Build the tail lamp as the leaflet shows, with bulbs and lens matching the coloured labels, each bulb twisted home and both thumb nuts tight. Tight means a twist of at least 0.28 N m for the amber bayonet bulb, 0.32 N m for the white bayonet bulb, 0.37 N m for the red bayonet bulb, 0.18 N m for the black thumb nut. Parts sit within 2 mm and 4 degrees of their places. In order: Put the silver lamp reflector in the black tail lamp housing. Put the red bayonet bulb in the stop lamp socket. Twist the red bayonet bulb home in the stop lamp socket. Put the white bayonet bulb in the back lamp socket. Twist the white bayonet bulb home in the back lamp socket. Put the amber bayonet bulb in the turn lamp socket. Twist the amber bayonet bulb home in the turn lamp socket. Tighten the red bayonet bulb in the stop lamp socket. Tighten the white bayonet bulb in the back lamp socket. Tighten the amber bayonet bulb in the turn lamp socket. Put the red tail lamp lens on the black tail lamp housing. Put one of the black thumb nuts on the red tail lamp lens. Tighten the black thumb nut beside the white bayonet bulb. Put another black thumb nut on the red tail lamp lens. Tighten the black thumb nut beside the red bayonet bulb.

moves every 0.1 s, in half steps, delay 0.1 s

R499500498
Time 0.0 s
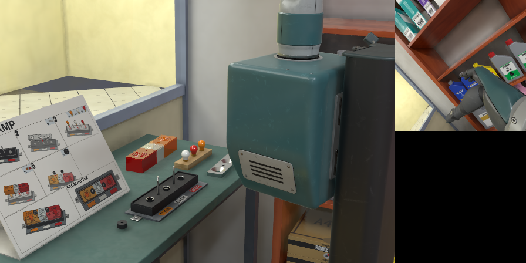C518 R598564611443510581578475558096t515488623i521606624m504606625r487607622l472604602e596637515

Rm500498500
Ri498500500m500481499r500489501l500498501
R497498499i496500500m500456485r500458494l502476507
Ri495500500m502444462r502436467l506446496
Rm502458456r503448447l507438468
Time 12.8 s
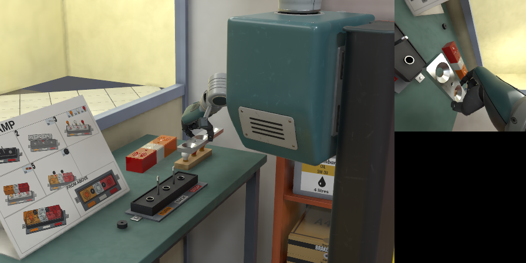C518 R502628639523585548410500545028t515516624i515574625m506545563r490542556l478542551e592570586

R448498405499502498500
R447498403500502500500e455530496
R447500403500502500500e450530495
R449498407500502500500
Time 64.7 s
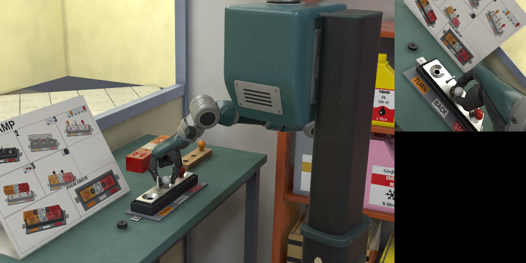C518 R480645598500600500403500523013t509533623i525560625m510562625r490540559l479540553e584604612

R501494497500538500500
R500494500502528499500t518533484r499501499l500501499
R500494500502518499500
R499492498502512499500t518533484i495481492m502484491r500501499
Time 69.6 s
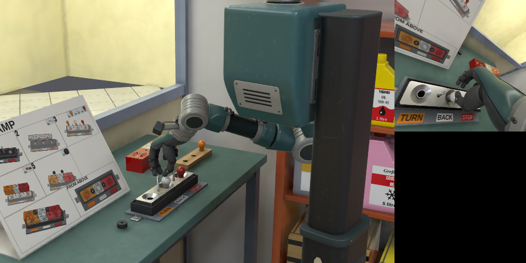C518 R478640600498600501433498575019t518539617i524572626m506573625r490540566l478539559e575616595

R515518481t498458506
R515504481t498456506
R512494485497500495500t497467503m500499500
R503472496t498511500i499499499
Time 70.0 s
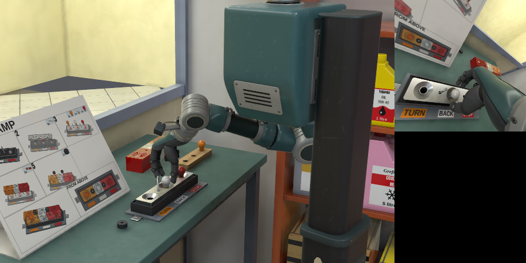C518 R480641598500600500433500574053t517504625i524572626m506572625r490540566l478539560e575616595

R499478498t499524500
Rt500523499
Rt500512499
hold
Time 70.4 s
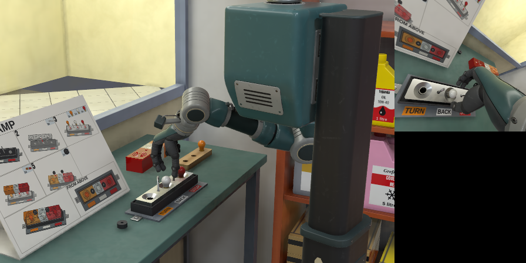C518 R480637598500600500433501575038t515518625i523571625m506571625r490540566l478539560e573616595

hold
hold
R498500496
R497500495
hold
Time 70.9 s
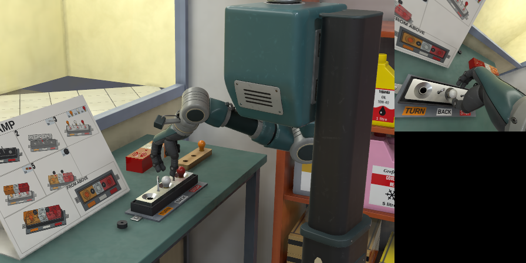C518 R480637598500600499433501574034t515522625i523571625m506571625r490540566l478539560e573616595

hold
hold
R502480504t500497500i500503500m500503500
R506464515501496502500
R515468546501484502500
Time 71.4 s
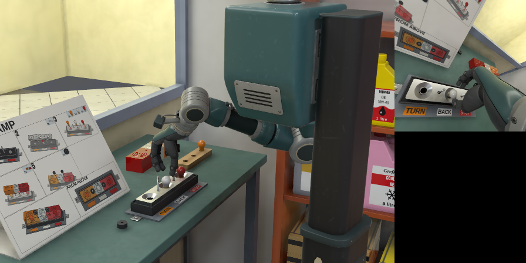C518 R480635598500600499433501575035t515522625i523571625m506572625r490540566l478539560e573616595

R525482579500472500500e556454568
R534490600500466500500e574440577
R537496609500466500500e579432569
R537498609500464500500
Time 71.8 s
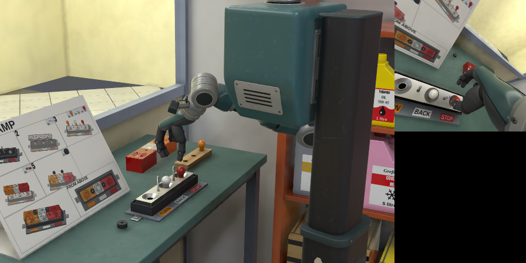C518 R484630613500600500421500561040t515519625i523574625m506574625r490540566l478539560e582608608

R534498609501464502500
R535498610501464502500
R535498610499464503500
R535500610499464503500
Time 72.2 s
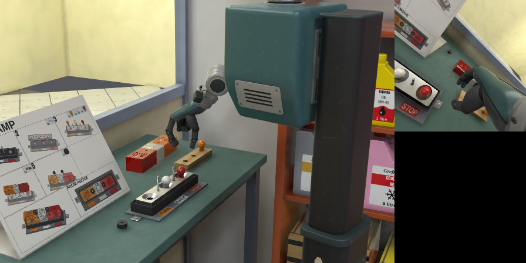C518 R492630638500600500407500538040t515519625i523574625m506574625r490540566l478539560e596592620

R535500610501464502500
R537502609500464500500
R535504606500464500500
R529514595501466502500
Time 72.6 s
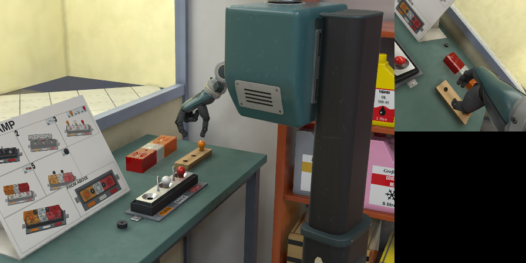C518 R499631663500600500401500511040t515519625i523574625m506574625r490540566l478539560e597582627

R526528581501472502500
R518550552502480499500
R508564525502490499500
R503558505502496499500
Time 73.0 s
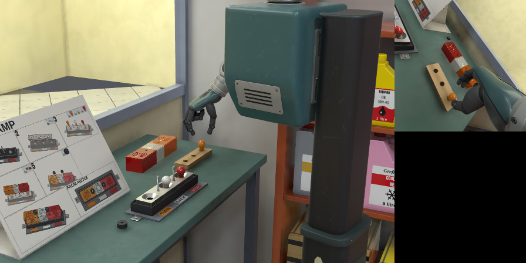C518 R505637681499600499400499491040t515519625i523574625m506574625r490540566l478539560e587583630

R502542499
R501522497
hold
R500498496
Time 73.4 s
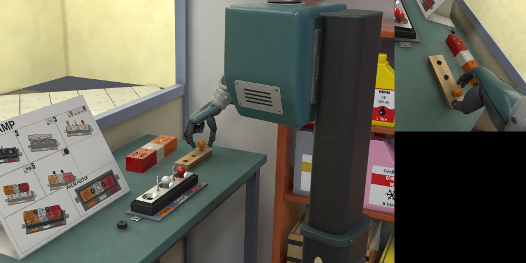C518 R505647682499600500401499489040t515519625i523574625m506574625r490540566l478539560e583587628

hold
Rt500504500i500498500m500497500
R501498497t500510500i500493500m500491500
R503498496499500498500t500513500i500489500m500488500
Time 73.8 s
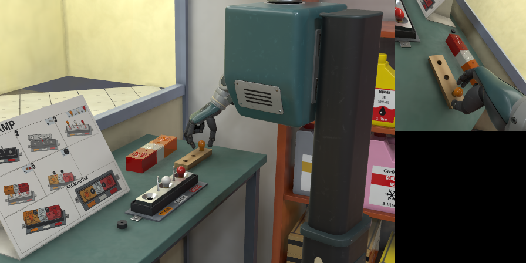C518 R505647682499600500401499489039t515520625i523574625m506574625r490540566l478539560e583587628

Rt500512500i500489500m500488500
R501496497t500505500i500496500m500494500
Rt500501499i500501500m500499499
Rt501509497i500498499m500496498r500500499l500500499
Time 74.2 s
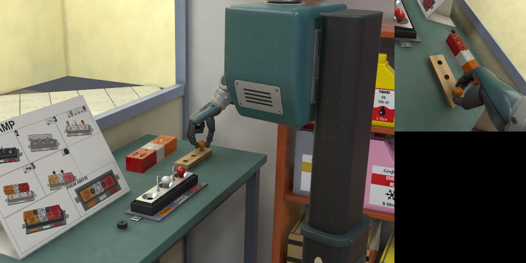C518 R505647682500600499401500489019t515529625i524564625m506563626r490540566l478539560e583586628

Rt501517494i499493498m500493496r500500497l501500497
R499494498t501515496i499493498
R501478497t501513496r500500497
R500454496r500500497l501500498
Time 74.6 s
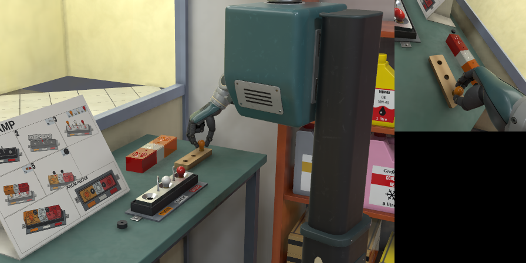C518 R505647682500600499401500489016t515532624i524564625m507563625r490540564l479539557e583586628

R495428487l500500498
R488412472500498500500r500500497l500500498
R473426444500496500500r500500497l500500498
R459452413500494500500
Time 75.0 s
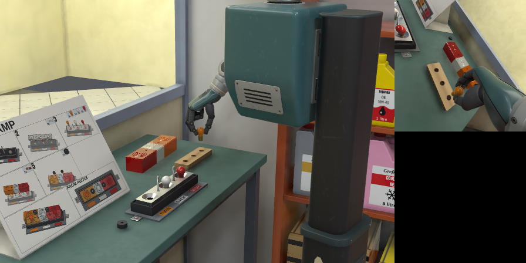C518 R504633679500600500401500489016t516532624i523564625m507563625r490540561l479539555e588582630

R450478395500494500500t501514496m499492497r500501497l500501498
R448490392500494500500t501515495i499493498l500501498
R450496391500492500500t501517494i499491497m499491496
R450498391500492500500t501518494m500490496r500501499l500501499
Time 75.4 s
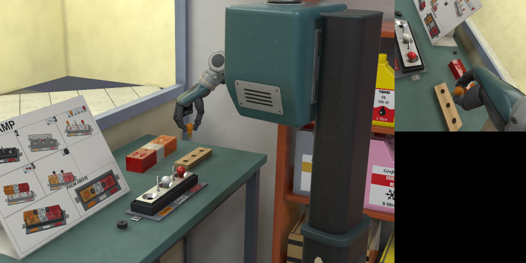C518 R494626659500600500401500484016t516532624i523564625m506562625r490541558l479540552e590583629

R448498392498494501500l500501499
R447500390498494501500r499501499
R450498391500492500500
R452498390500492500500
